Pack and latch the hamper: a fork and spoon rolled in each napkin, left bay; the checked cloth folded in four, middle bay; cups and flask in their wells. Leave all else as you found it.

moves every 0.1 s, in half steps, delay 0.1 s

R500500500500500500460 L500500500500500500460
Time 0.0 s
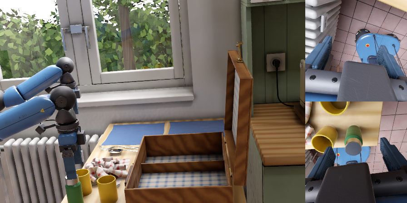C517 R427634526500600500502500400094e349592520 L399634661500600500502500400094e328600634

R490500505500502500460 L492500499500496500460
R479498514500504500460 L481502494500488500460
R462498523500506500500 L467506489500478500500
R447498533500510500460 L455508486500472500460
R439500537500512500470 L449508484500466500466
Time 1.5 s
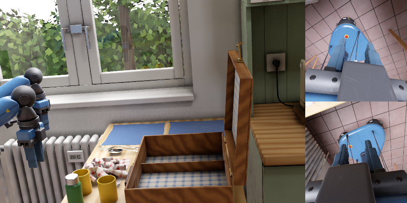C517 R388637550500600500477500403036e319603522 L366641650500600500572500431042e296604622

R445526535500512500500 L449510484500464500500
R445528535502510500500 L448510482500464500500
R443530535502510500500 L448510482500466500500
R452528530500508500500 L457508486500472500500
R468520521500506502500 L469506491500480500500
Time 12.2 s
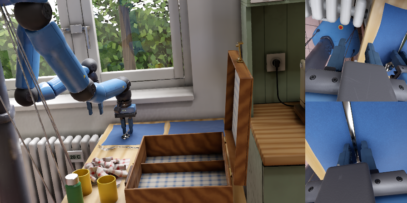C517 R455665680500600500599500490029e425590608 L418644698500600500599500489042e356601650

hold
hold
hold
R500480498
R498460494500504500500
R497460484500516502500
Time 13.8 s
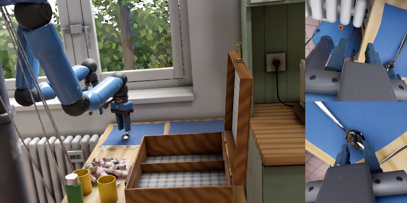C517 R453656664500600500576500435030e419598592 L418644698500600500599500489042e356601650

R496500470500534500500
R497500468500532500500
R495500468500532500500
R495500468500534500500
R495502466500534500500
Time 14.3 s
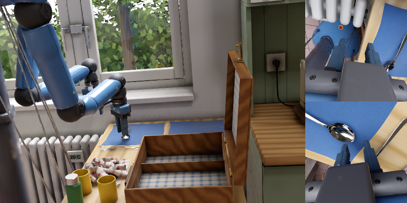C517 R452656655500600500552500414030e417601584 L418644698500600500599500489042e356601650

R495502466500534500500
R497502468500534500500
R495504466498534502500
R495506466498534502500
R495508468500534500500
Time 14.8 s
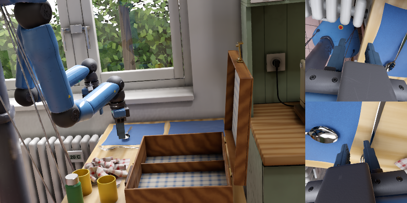C517 R451657646499600500521500402030e413603577 L418644698500600500599500489042e356601650

R496512470500532500500
R498518470500532500500
R498528472500530500500
R499534484500520500500
R499534492500510500500
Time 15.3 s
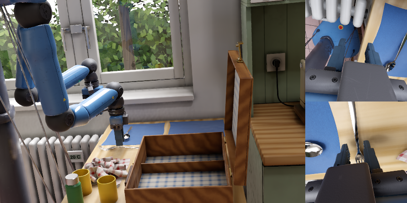C517 R450662638499600500492500400030e410604569 L418644698500600500599500489042e356601650

R500520498500504498500
hold
R500500500500500500500
hold
R500498500500500500470
hold
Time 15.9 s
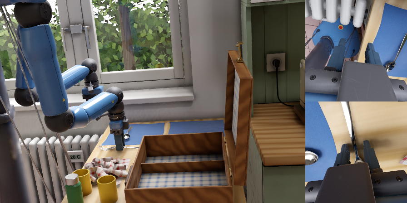C517 R450666638500600500488500401030e409604569 L418644698500600500599500489042e356601650

hold
hold
hold
hold
hold
hold
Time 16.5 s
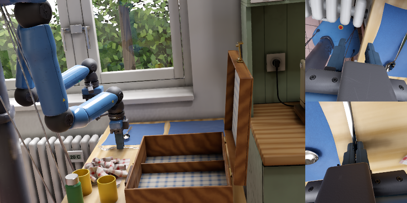C517 R450666638500600500488500401006e409604569 L418644698500600500599500489042e356601650

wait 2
R500480502
R500460504500498500500
R501454516500486500500
R502458528500476500500
R503470532500470500500
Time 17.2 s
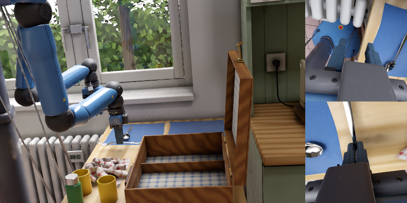C517 R450659639500600500493500400006e410604570 L418644698500600500599500489042e356601650

R502484530500466500500
R504492528500466500500
R504492528500466500500
R502494526500466500500
R504496526500466500500
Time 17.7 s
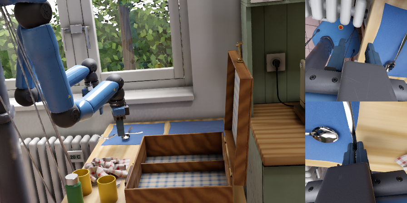C517 R451654647500600500524500403006e413603577 L418644698500600500599500489042e356601650

R504498526500466500500
R502496530500464500500
R502496528500464500500
R504496530500466500500
R504500530500466500500
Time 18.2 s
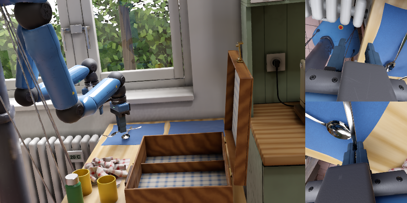C517 R452653655500600500555500416006e416601584 L418644698500600500599500489042e356601650

R505500532500466500500
R503500532500466500500
R502498530500466500500
R504500530500466500500
R505502532500466500500
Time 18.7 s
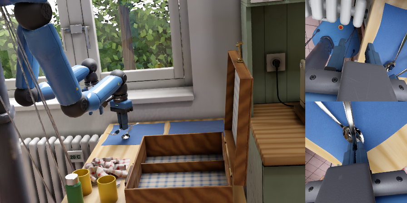C517 R453653664500600500579500438006e419599591 L418644698500600500599500489042e356601650

R503500534502466500500
R503502532502466500500
R505504534500466500500
R505506536500466500500
R503512540500466500500
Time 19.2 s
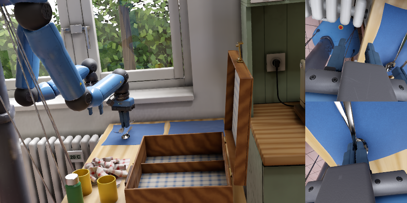C517 R454654673500600500595500467006e422595599 L418644698500600500599500489042e356601650

R503518542500470500500
R505526532500480500500
R501530514
R500520504502498500500
hold
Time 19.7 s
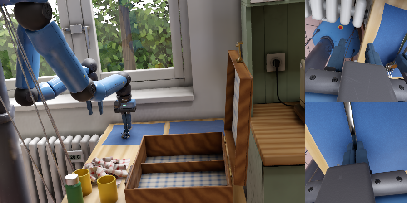C517 R455660681500600499599500489006e425589608 L418644699500600500599500489042e356601650

hold
hold
hold
R500502500
R500506500
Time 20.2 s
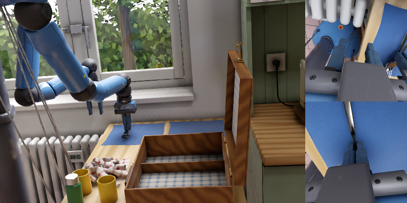C517 R455661681500600500599500489006e425590608 L418644698500600500599500489042e356601650

R500506500
R500504500
R498506500
R498506500498500500500
R500500500500500500500
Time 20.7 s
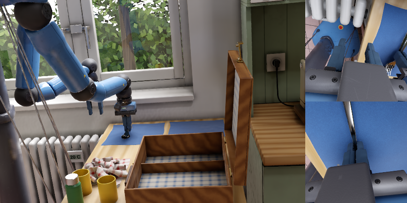C517 R455663681500600500599500489006e425589609 L418644698500600500599500489042e356601650

hold
hold
hold
hold
hold
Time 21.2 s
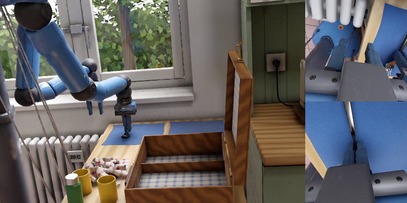C517 R455663681500600500599500489006e425589609 L418644698500600500599500489042e356601650

R500500500500500500523
R500500498
hold
hold
hold
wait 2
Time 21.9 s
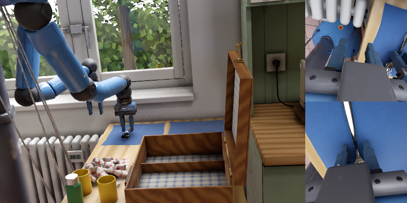C517 R455663681500600500599500489029e425589608 L418644698500600500599500489042e356601650

hold
R498482498 L500500500500500500488
R497464492498502498500
R494464470498504498500 L504504498
R487476443500506500500 L508506497
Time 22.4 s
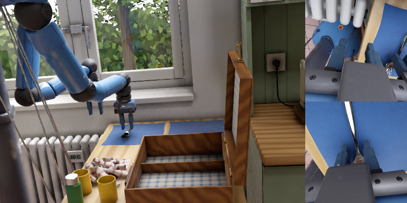C517 R455659680500600500599500489029e424590607 L418644698500600500599500489042e356601650

R484486425500508500500 L512508497500502500500
R481494419500508500500 L518508497500504500500
R477500422500510500500 L534514493500506500500
R474502426498510500500 L551520490500508500500
R473504436498510500500 L565522487500510500500
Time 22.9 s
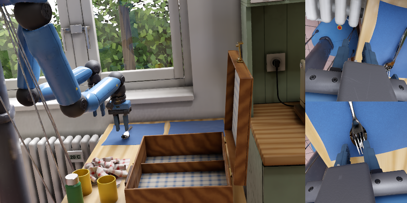C517 R450655662501600500598499481029e417600589 L423647697500600500599500486030e357602653

R476504450500510500500 L573524484500510500500
R479504466500508502500 L577524480500510500500
R482504477498506502500 L576522478500510498500
R485504485498506500500 L576518478500510498500
R487502491 L572516478498510500500
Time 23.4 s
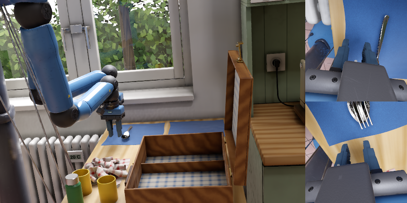C517 R444656649500600500596500473029e412603577 L442654692500600501597500477030e369604663

R492500495500502500500 L555512483498508500500
R496500496 L535508487500506498500
L517504493
hold
hold
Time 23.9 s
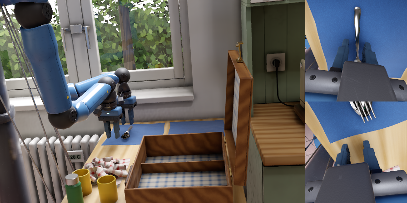C517 R442657648500600499596500471029e411603575 L455657688500600500596500471030e379604667

hold
B500500501
B500500511
B500500529
B500500545
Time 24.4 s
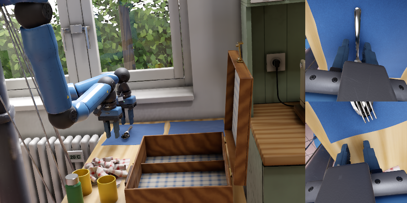C517 R441657649500600499596500472029e411603575 L455657689500600500596500472030e378604667

R498500502 B500500552
B500500549
B500500537
B500500519
L502498498
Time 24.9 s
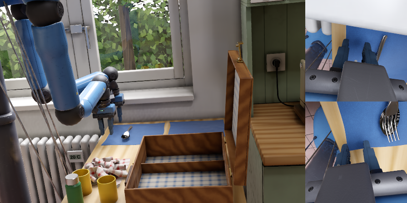C517 R433657660501600499599499489029e416603583 L439657702500600500599500489030e368604667

hold
hold
hold
hold
R498508500 L498508502
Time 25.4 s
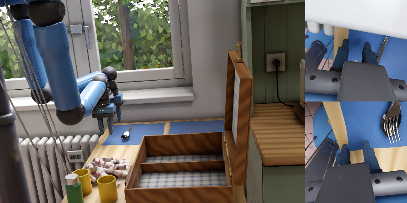C517 R433657660500600499599500490029e417603583 L439657702500600500599500489030e368604667

R498518500 L500518500
R498530500 L500530500
R500536500 L500536500
R500530500 L498530502
R498520500 L500518502
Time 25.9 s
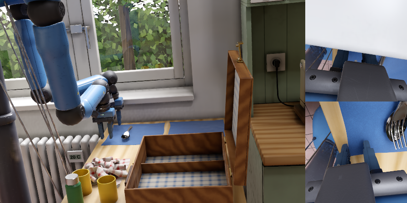C517 R433663661500600499599500490029e416603583 L439663703500600500599500489030e367604667

L500510500
L500502500
R500500500
hold
hold
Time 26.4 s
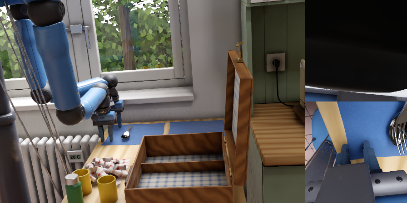C517 R433666661500600499599500490029e416603583 L439666703500600500599500489030e367604667

R500500500 L500502500
R500502500 L500504500
R500504500 L500504500
L500504500
L500504500
R500502500 L500504500
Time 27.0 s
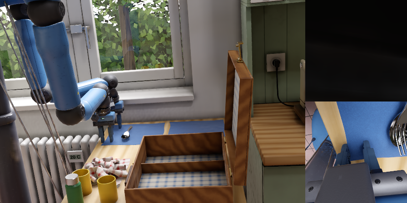C517 R433666661500600499599500490029e416603583 L439667703500600500599500489030e367604667

L500506500
R500502500
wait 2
R500500500500500500490 L500504500500500500490
R500502500
R500502500500500500491
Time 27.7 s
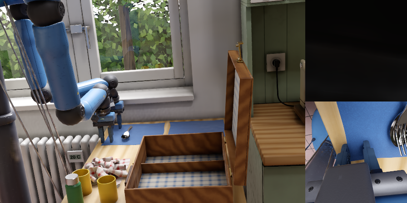C517 R433667661500600499599500490029e416603583 L439667703500600500599500489030e368604667

hold
hold
R502504500
hold
hold
